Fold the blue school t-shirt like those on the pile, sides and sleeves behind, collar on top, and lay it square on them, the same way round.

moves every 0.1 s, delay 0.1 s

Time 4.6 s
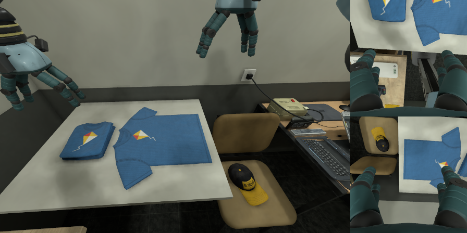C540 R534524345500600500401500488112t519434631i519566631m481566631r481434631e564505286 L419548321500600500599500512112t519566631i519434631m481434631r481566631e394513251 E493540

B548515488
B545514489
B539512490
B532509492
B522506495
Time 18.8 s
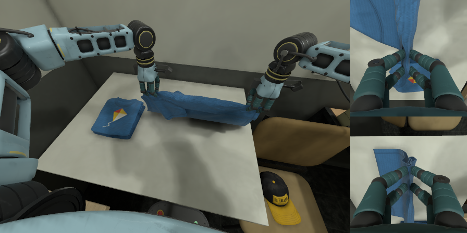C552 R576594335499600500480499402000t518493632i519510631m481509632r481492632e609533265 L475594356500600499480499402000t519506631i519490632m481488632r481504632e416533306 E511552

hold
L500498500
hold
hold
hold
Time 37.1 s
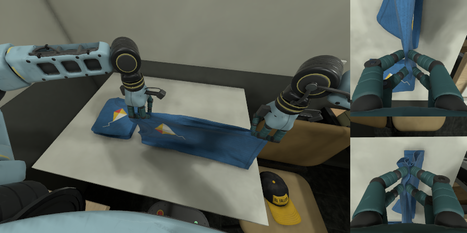C552 R570595304500600500480500402001t518493631i519509631m481500629r481484629e621537247 L470594325500600500480500402000t518503631i519487630m481495632r481512631e399537297 E511552

R496496479 L495496479e492497492
R496496480 L495496480
R496496483 L496496482
R497497487 L497497486
R498498492 L498498491
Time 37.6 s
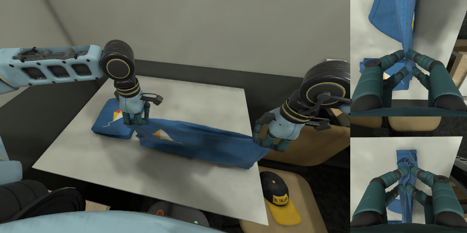C552 R569593297500600500480500402001t518493631i519509631m481500629r481484629e623538242 L469593318500600500480500402000t518503631i519487630m481495632r481512631e396536294 E511552

hold
hold
R500499498
hold
hold
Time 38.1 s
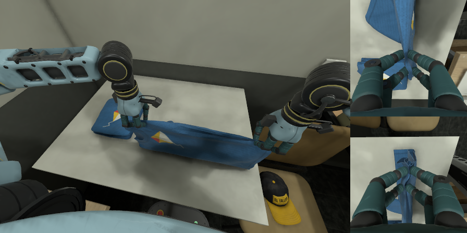C552 R568593295500600500480500402001t518493631i519509631m481500629r481484629e623538241 L468593316500600500480500402000t518503631i519487630m481495632r481512631e395536293 E511552

hold
hold
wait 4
R500503500 L500503500
R500507501 L500507501
R501511503 L500511503
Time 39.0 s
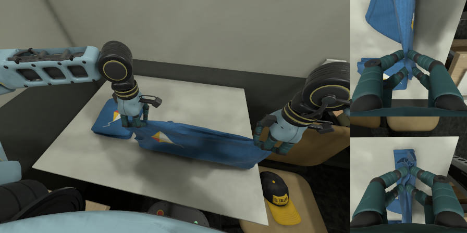C552 R568593295500600500480500402001t518493631i519509631m481500629r481484629e623538241 L468593316500600500480500402000t518503631i519487630m481495632r481512631e395536293 E511552

R501513504 L501513504
R501514505 L501514505
R501515506500500500500 L501514506
R502515509499500500500 L501514508499500500500
R503515511498500500500 L502515511498500500500
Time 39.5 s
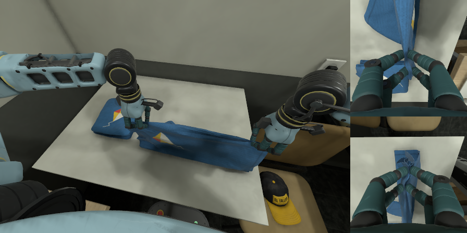C552 R568598297500600500480500402001t518493631i519509631m481500629r481484629e623539243 L469598318500600500480500402000t518503631i519487630m481495632r481512631e396538294 E511552

R503515513497500501500 L503515514497500500500
R503515515496500501500 L503516515496500501500
R503516516496500501500 L503516515495500501500
R503516516495500501500e491500520 L503517516495500501500
R503517516495500501500 L503517516495500501500
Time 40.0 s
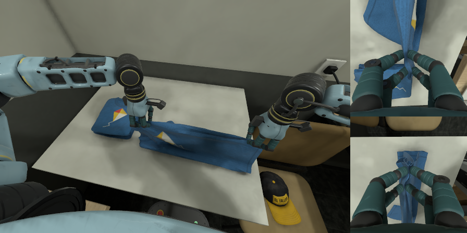C552 R570604302499600495480495402001t518493631i519509631m481500629r481484629e621540248 L470604323499600495480495402000t518503631i519487630m481495632r481512631e399540298 E511552

R504518517494500501500 L503518517494500501500
R504518517494500501500 L503518517493500501500
R504519517493500501500 L503519517493500501500
R504519517492500502500 L503519517492500502500
R503519517491500502500 L503519517492500502500
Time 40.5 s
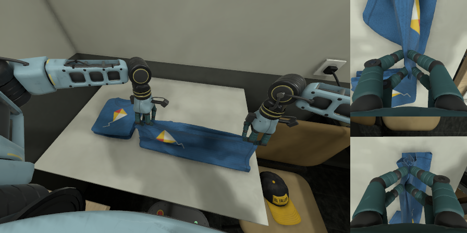C552 R571612309497599486480485403000t518493631i519509631m481500629r481484629e617542256 L471612330497599486480485403000t518503631i519487630m481495632r481512631e406543303 E511552

R503519517491500502500 L504519517491500502500e526509515
R503519517490500502500 L504519517490500502500e527510514
R503518517490500502500 L504519517490500502500e528511513
R503518517491500502500 L503518517491500502500
R503517517492500502500 L503517517492500502500
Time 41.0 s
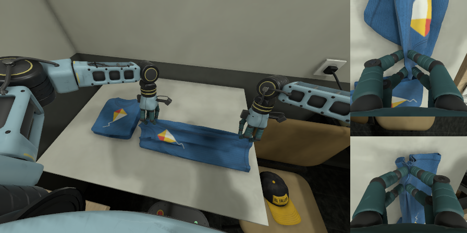C552 R573620316494596472481471406000t518493630i519509631m481501629r481484629e611546266 L473620337494596472480472406000t518503631i519487630m481495631r481512631e416547309 E511552

R504516517494500501500 L503515517493500501500
R504514517495500501500 L504514517495500501500
R504513517496500500500 L504513518496500501500
R503512517 L503512517
R503511517 L503511517
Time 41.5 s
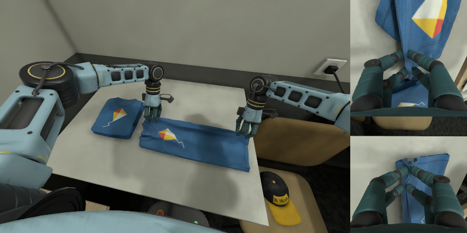C552 R574626323492592463481462410000t518493630i519510631m481501629r481485629e602551274 L474626344492592463481462409000t518503631i519487630m481495631r481512631e426552312 E511552

R503510517 L503510516
R504508516 L503508516
R504507515 L503507515
R503506514 L503507513
R502506512 L502506512
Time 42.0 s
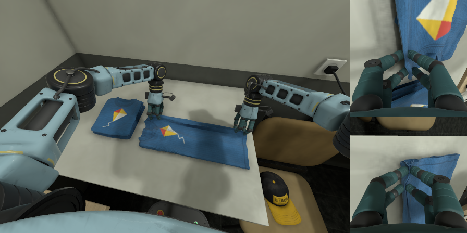C552 R576630330492592461481461410000t518493630i519510631m481501629r481485629e595555280 L476630351492592461481461410000t518503631i519487630m481495631r481512631e435556314 E511552

R502505509 L502505510
R501503506 L501503506
hold
hold
hold
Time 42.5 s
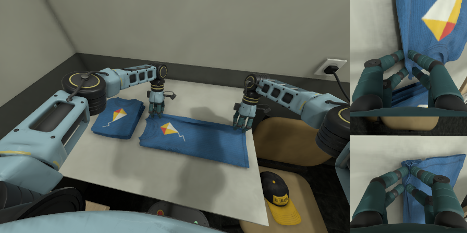C552 R576632334492592462481461410000t518493630i519510631m481501629r481485629e590558282 L476632355492592462481461410000t518503631i519487630m481495631r481512631e441559314 E511552

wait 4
L499499498
hold
hold
hold
R500499498501500500500t500522486i500464475m500471476r500531482 L499499498501500500500t500477484i500535477m500534472r500464475
R500499498502500500500t500504496i500485491m500493493r500514494 L499499498502500499500t500497495i500515492m500512490r500484491
R500499499505500499500t500481500i500514499m500522501r500490501 L499499499505500499500t500521500i500489500m500482499r500512499
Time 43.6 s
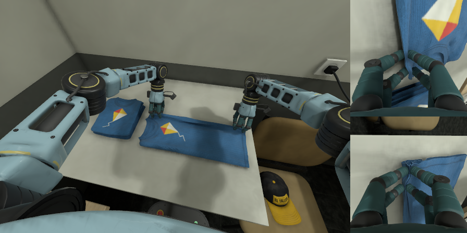C552 R576632334492592462481461410001t518493630i519510631m481501629r481484629e590558282 L476632355492592462481462410000t518504631i519488630m481495631r481512631e441559314 E511552

R500499499507500499500t500473501i500525500m500533502r500481502 L499499499507500498500t500528501i500478501m500471500r500522500
R501499500509500498500t500472501i500530501m500536501r500476502 L500499500509500498500t500531501i500473502m500468500r500527501
R500498501510500498500t500485501i500520501m500522501r500485502 L500498501510500498500t500517500i500482501m500479500r500518501e484491499
R501498503511500498500t500496500i500508500m500509500 L501498503511500498500t500506500i500493500m500492500r500507500
R501497505511500498500i500501500m500501500r500499500 L501497505511500497500
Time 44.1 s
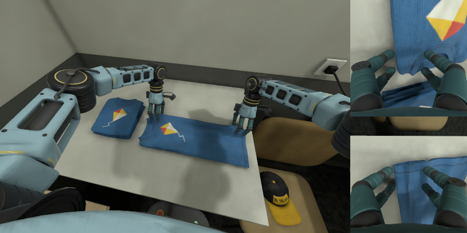C552 R577632335494596472481471406054t518464631i519535631m481535631r481466631e595555280 L476632356494596472480472406054t518536631i519466631m481465631r481534631e434556313 E511552

R501495506512500498500m500499500 L501496506512500497500t500499500m500501500
R501494507513500498500i500499500r500501500 L501494507513500497500t500499500m500501500
R501491507514500497500 L501490507513500497500
R501488506513500497500e511487490 L501487506513500497500e485487497
R500483503512500498500e511485490 L501483503512500497500e485485497
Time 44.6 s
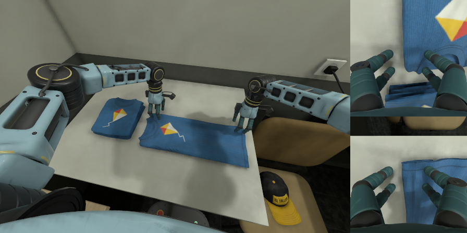C552 R577630339498599489480489403053t518465631i519535631m481535631r481466631e601552276 L477630359498599489480489403053t518534631i519465631m481465631r481534631e428553312 E511552

R499480501510500499500 L501481500510500498500e487484496
R496482500507497499500 L503482495507503498500
R491486500503493500500 L506486489503507499500
R487488500501489500500 L509488484501511500500
R483489500500486500500 L512489481500514500500
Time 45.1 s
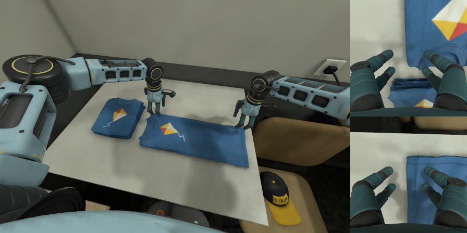C552 R576624340500600500484500401053t518465631i519535631m481535631r481466631e605546272 L479624359500600500475500403053t518534631i519465631m481465631r481534631e422547311 E511552

R481488500500484500500 L514489479500517500500
R479488500500482500500 L515488476500518500500
R477488500500481500500 L515488474500519500500
R475488500500479500500 L516488473499520500500
R474488501500478500500 L517488471499521500500
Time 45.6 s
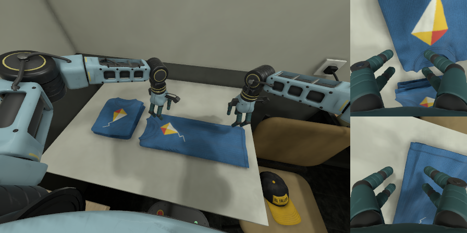C552 R568620341500600500507500400053t518465631i519535631m481535631r481466631e602545274 L484619350500600501453501412053t518534631i519465631m481465631r481534631e421545310 E511552

R473489501500478500500 L519489470499523500500
R472490501500477500500 L520490469500524500500e506493501
R472491500500476500500 L520492469500524500500e507492501
R471493500500475501500 L520493468500524500500
R471495500500475501500 L520495467499524500500
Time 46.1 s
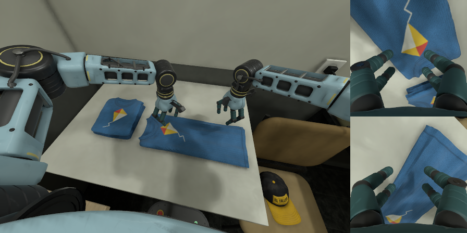C552 R557616341500600500539499408053t518465631i519535631m481535631r481466631e598544278 L492616338500600501428500431053t518534631i519465631m481465631r481534631e422542311 E511552

R470498501500475500500 L521497467499525500500
R470500501501476500500 L521500467499525500500
R471502501501476500500 L521502467500525500500
R471503501500476500500 L521504467500524499500
R471505501500476500500 L520506468500524499500
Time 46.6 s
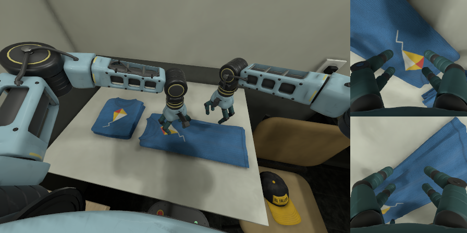C552 R545615342500600500567500426053t518465631i519535631m481535631r481466631e591544282 L500615325500600500409500459053t518534631i519465631m481465631r481534631e427541312 E511552

R472507501500476501500 L520507468499524500500
R473509500500477501500 L519509470499523500500e520503504
R474510500501478501500 L519509471500522500500e520501503
R475510500501479500500 L518510475500521500500
R476510500501480500500 L517510480500519500500
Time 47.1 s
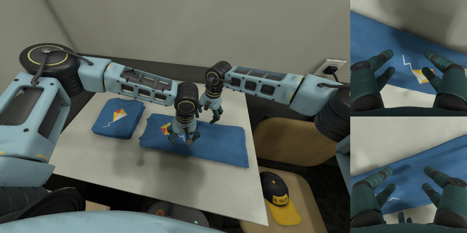C552 R534619343500600499587500452053t518465631i519535631m481535631r481466631e584547286 L508619314500600500400500490053t518534631i519465631m481465631r481534631e434542313 E511552

R478509501500482500500 L517510486500518500500
R480509500500483500500 L517510491500517500500
R482509500500485500500 L516509494500515499500
R485508500500487500500 L514508495500513499500
R490505500 L509505496500509500500
